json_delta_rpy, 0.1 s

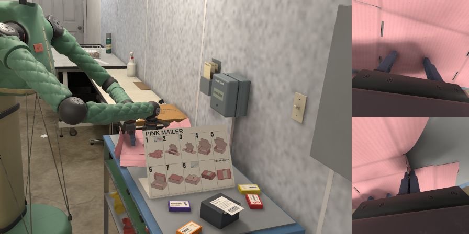R 770 -38 63, 0 -1 -100, 22 -98 1, 3. L 646 86 24, 16 3 -99, 22 -98 0, 70. Base. Camera 1149 -1908 893, -12 94 -33, 99 15 6

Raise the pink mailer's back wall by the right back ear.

{"right": {"position": {"x": -3.5, "y": -1.1, "z": -0.4}, "rotation": {"roll": 1.0, "pitch": -4.4, "yaw": 0.1}, "grip": 0.00}}
